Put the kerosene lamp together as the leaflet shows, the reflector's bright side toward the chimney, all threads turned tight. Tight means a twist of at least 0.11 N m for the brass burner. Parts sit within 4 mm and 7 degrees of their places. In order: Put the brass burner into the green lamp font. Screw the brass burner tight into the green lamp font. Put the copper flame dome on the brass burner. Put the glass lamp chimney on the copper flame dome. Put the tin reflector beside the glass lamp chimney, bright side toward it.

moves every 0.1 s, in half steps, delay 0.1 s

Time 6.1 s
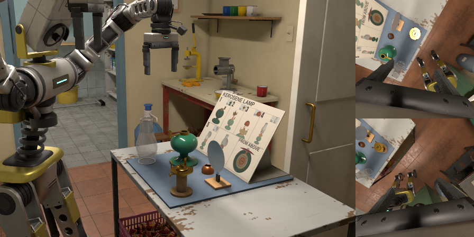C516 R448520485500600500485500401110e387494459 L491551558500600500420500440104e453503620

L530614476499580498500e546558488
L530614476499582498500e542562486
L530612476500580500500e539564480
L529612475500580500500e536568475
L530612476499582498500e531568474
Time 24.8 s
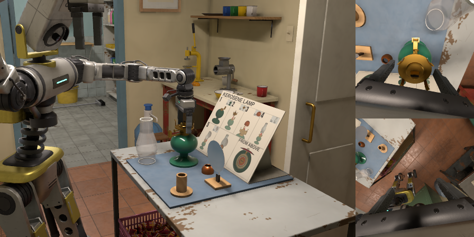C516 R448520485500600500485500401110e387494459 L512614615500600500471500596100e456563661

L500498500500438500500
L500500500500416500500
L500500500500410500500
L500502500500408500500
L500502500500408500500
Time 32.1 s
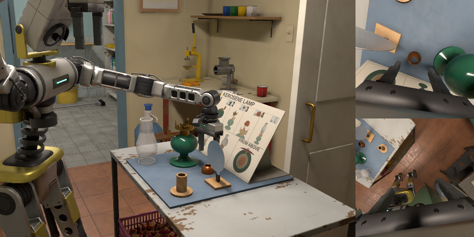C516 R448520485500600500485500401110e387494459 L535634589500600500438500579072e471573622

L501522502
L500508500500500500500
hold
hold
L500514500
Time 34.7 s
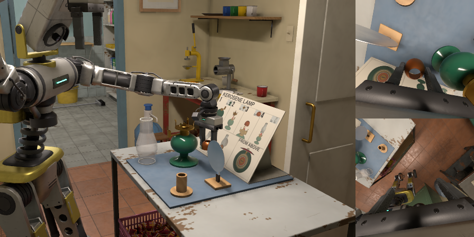C516 R448520485500600500485500401110e387494459 L534622590501600500439501579050e472569627

L468402536501502502500
L454418549500504500500
L443448562
L435476573499502503500
L436498570
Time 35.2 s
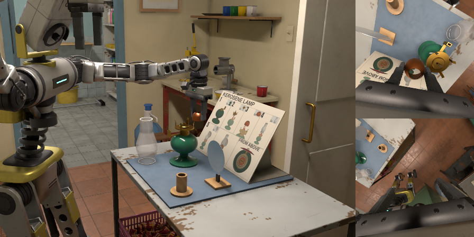C516 R448520485500600500485500401110e387494459 L523598601502600500441501581049e467561644

L445508558
L467518535
L487522514
L497518504
hold
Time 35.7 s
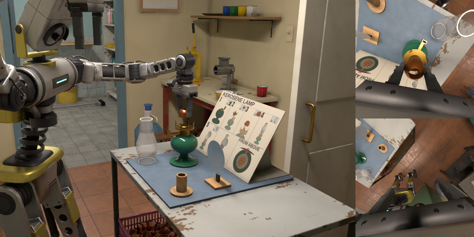C516 R448520485500600500485500401110e387494459 L512599614500600500442500581049e458564658

hold
hold
hold
L502518499
L503534501
L501538502e496506505
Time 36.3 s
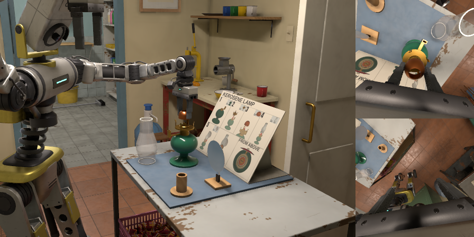C516 R448520485500600500485500401110e387494459 L512602614500600500441500581049e458565658

L500532500
L500524500
L500518500500502500516
L500512500
L500506500500500500500
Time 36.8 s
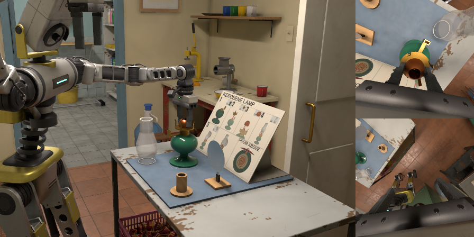C516 R448520485500600500485500401110e387494459 L512610614500600500442500581049e457567659

hold
hold
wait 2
L500478500
L497456499499500503500
L486442503492506518500
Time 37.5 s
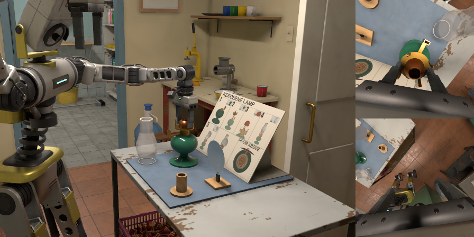C516 R448520485500600500485500401110e387494459 L512609614500600500442500581065e457566659

L474436510482512538519e515460489
L452440525473516554500e506452499
L433450535468516561500e495448512
L420476529469514556500e485462522
Re499498498 L415502515472512548500e478482526
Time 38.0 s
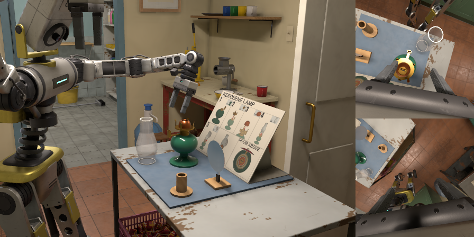C516 R448520485500600500485500401110e387494459 L502594619462591484452496588084e458556659

L420528501478510538500e476504527
L431542488482506526500e479520523
L448540485490502515500
L469528490
L485516494
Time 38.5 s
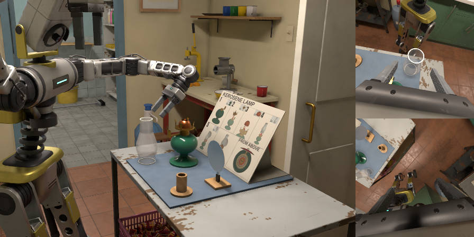C516 R448520485500600500485500401110e387494459 L483599619436572472460500592084e452557665

hold
L500502500
hold
hold
L491510496
L479522491
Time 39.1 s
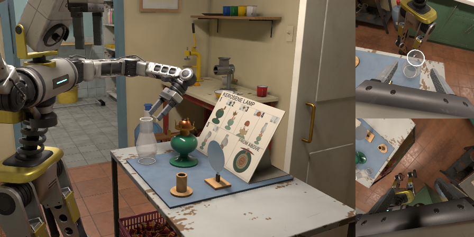C516 R448520485500600500485500401110e387494459 L480602618436571471460500591084e451557666

L472530486
L469532485
L467534486
L471532489
L478524489
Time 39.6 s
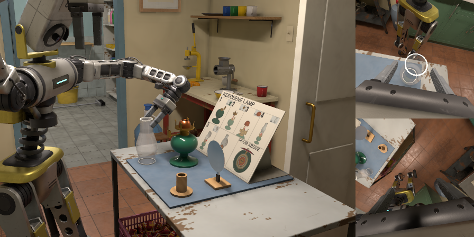C516 R448520485500600500485500401110e387494459 L473610615436571471460500591084e448560669

L484518493
L492510498
L497502499
hold
L500500500500500500460
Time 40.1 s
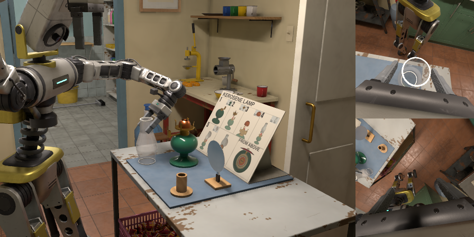C516 R448520485500600500485500401110e387494459 L469614613436571471460500591084e447561670

L500500500500502500460
L500500500500502500473
hold
hold
hold
L500478500500498500500
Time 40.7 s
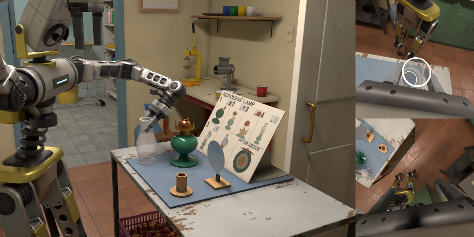C516 R448520485500600500485500401110e387494459 L469614613435571472460500592054e447561670

L502450499500496500500
L505422497503484496500e484468516
L509402495504472495500
L515390494504458495500
L524384494504448495500
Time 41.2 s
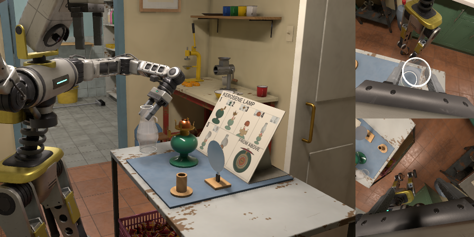C516 R448520485500600500485500401110e387494460 L470598613441573466449499586054e443556673

L537384493502444495500
L551390492501444497500
L571404492497444499500e506472494
L590420493496444500500e517470486
L607442495492444502500
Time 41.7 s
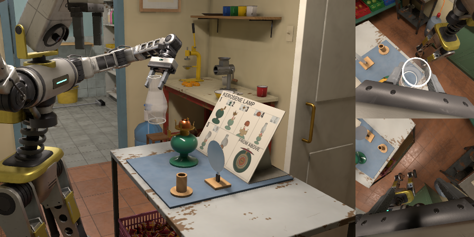C516 R448520485500600500485500401110e387494459 L482568611468575443413500549054e440548675

L614466496490448503500
L601492496494464501500
L579512497497480502500
L546524497
L518530499
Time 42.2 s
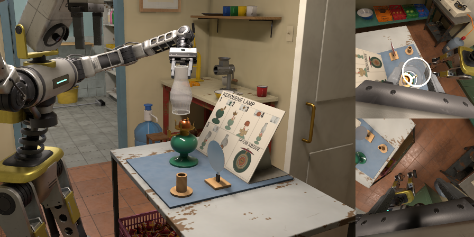C516 R448520485500600500485500401110e387494459 L508560610491571430401500513054e449545668

L503522501
hold
hold
hold
L498518501e496500505
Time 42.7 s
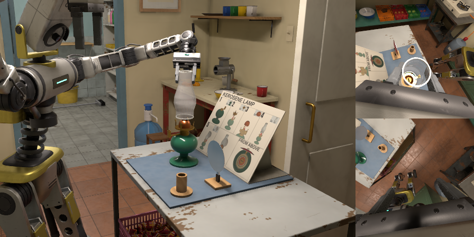C516 R448520485500600500485500401110e387494459 L512564610492571430401500511054e450547667

L498536501e489506509
L499540503
L501532502
L500526500
L500520500500500500526
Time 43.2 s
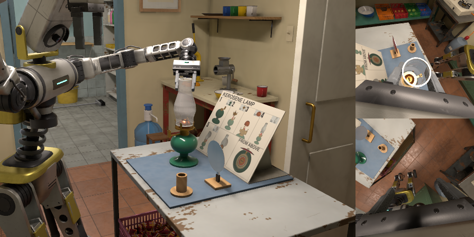C516 R448520485500600500485500401110e387494460 L512573610492571430401500511054e448549669

L500512500
hold
hold
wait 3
L503484517
L504466537
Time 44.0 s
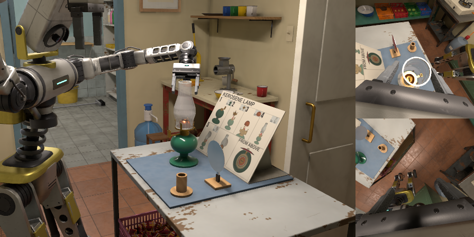C516 R448520485500600500485500401110e387494460 L511575610492571430401500511080e448550669

L505456545
L506452540
L511456512
L517458481502498499500
L528454443506494499500
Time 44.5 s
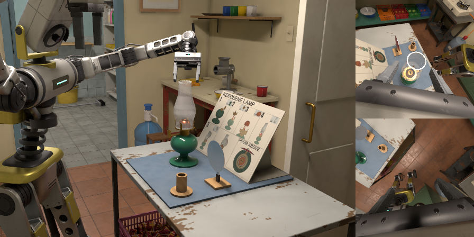C516 R448520485500600500485500401110e387494460 L513565619492571430401500511080e450546667

L536450416510488501460e541460450
L540454400513482502460e540454441
L542462394516476500460e535452435
L536486395518474499473
L525514401518474499500
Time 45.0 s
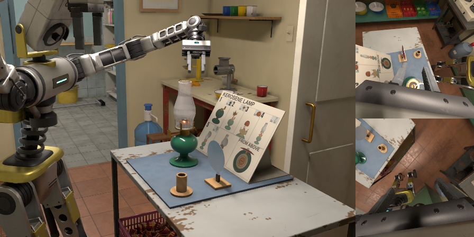C516 R448520485500600500485500401110e387494459 L523552596500578437400498498038e460536653

L512556422517472497500
L499592445519468496500
L490612466520464496500e495514516
L490620478519460494500e496510514
L500624484520456491500e505510497
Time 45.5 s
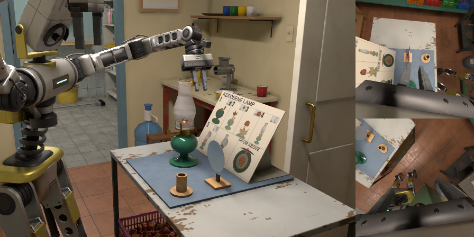C516 R448520485500600500485500401110e387494459 L526569577518588455405504469020e463535648

L510624485520454491500e516510475
L516612484517462493500e522514462
L522596486512472493500e523520460
L522570490506484494500
L517542493501494497500
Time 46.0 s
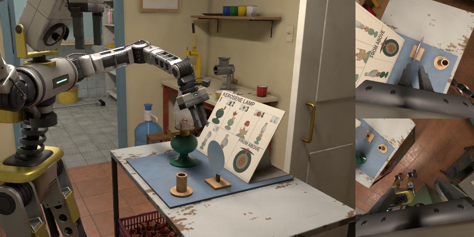C516 R448520485500600500485500401110e387494459 L529601572537591481423518439020e467539641

L508520498
L502508499
hold
hold
hold
L507512496
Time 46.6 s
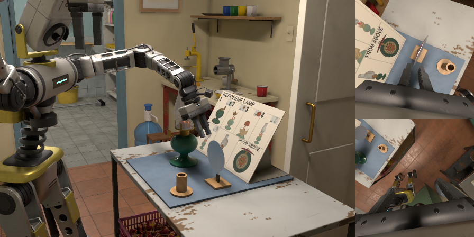C516 R448520485500600500485500401110e387494459 L531607571538591482425519437020e469542639

L514528492499500503500
L517538490
L518540492500500500500
L513534495
L510524497
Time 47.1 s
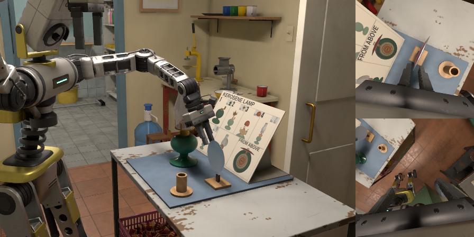C516 R448520485500600500485500401110e387494459 L535615570537591482425518437020e471547635

L505512497
hold
L500500500
L500500500500500500480
hold
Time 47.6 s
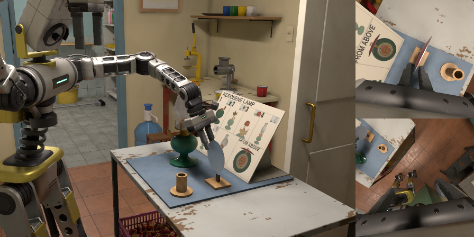C516 R448520485500600500485500401110e387494459 L536618569538591482425519437020e471549633

hold
hold
hold
hold
L500480500
L500456500500498500500e497472502
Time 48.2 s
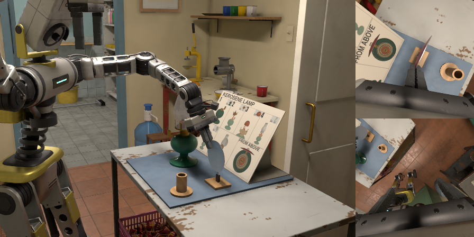C516 R448520485500600500485500401110e387494459 L536618569537591482424518437003e471549633

L498432501497488504500e496460500
L494420501495474512500e495460496
L486418503489448522500e496460489
L479424503485426531500e496464481
L468434504486416533500e496462480
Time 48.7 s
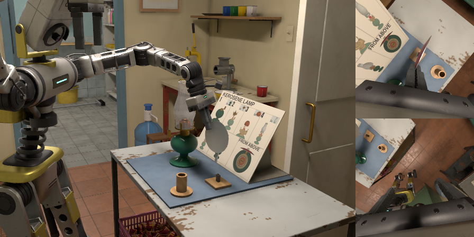C516 R448520485500600500485500401110e387494459 L534598570531594486446506416003e470540632

L458442507490412531500e495462482
L448454509493410529500e492466490
L439468509498410529500e489470497
L432482510503410526500e490474499
L431494511506408524500e492480502
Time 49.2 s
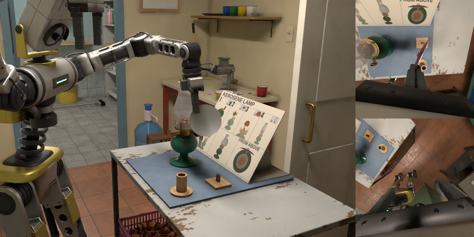C516 R448520485500600500485500401110e387494459 L520585572510599497528494404003e468530629

L430500514509408520500e491482505
L432502517512408518500e491482505
L436500524517408518500e490482508
L441498530520408516500e490482510
L454492541525408511500e488482511
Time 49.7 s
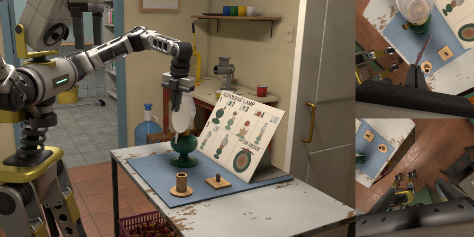C516 R448520485500600500485500401110e387494459 L501585577489599509591514461003e466524630

L470488553529410511500e487482510
L489486559533412509500
L505484559533416507500
L520488560530434504500
L526492559523456503500
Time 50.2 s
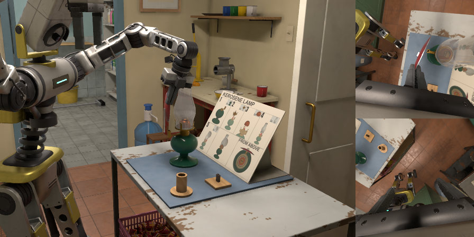C516 R448520485500600500485500401110e387494459 L497581592468593518587521546003e463521632

L525500541513478502500
L522506522504494500500
L515506510
hold
L502500499
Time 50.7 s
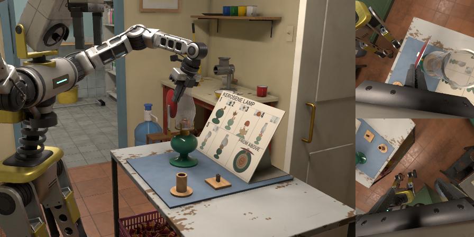C516 R448520485500600500485500401110e387494459 L502581600464591521578517560003e464523632

hold
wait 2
L500510500501500497500
L499518498503502496500
L500518500
L500516500e501500497
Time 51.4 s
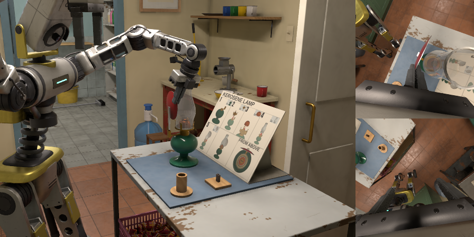C516 R448520485500600500485500401110e387494459 L502584600466591522579516559003e465523632

L500510500
L500504500
hold
hold
hold
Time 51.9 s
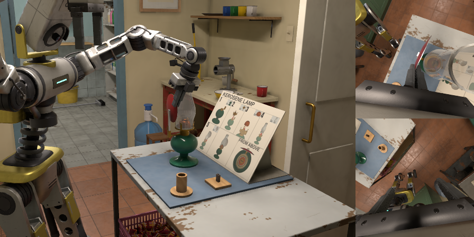C516 R448520485500600500485500401110e387494459 L502586600466591522579515559003e465523632

L500506500
L500514500
L500516500
L502514499
L500514500
L500512500
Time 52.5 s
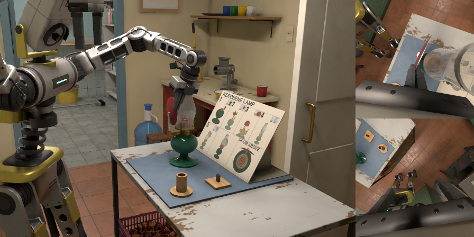C516 R448520485500600500485500401110e387494459 L502589600466591522579515559003e465525632

L500508500
hold
hold
L500504500500500500513
hold
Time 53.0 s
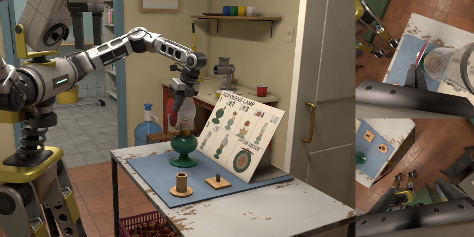C516 R448520485500600500485500401110e387494459 L502591600466591522579515559003e466525632

hold
hold
L506492494
L517482481
L519476469
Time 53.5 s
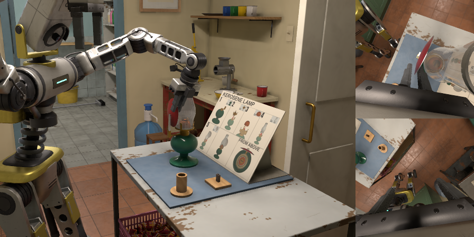C516 R448520485500600500485500401110e387494459 L503591599466591522579515559016e466526631

L510474460
L491470448500500500540
L470466430500500500540e494478464
L457464423500500500527e487464459
L456466429e478452453
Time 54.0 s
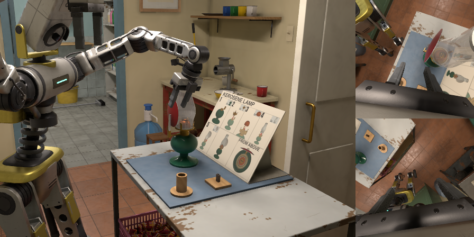C516 R448520486500600500485500401110e387494459 L502583586466591522579515559056e467523621

L463474445e475452455
L474484462e481466465
L486492478e488482479
L495496491
L499498498
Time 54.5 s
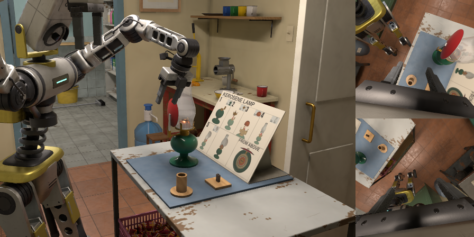C516 R448520485500600500485500401110e387494459 L493577572466591522579515559060e462513610

hold
hold
L500500500
hold
hold
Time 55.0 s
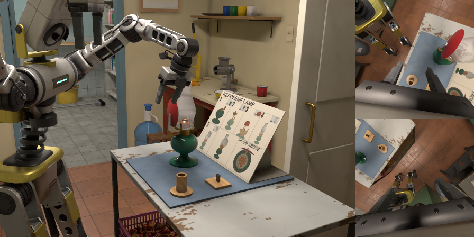C516 R448520485500600500485500401110e387494459 L493576572466591522579515559060e462513610

hold
hold
hold
hold
hold
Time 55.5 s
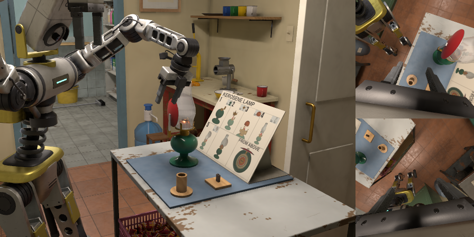C516 R448520485500600500485500401110e387494459 L493576572466591522579515559060e462513610

done
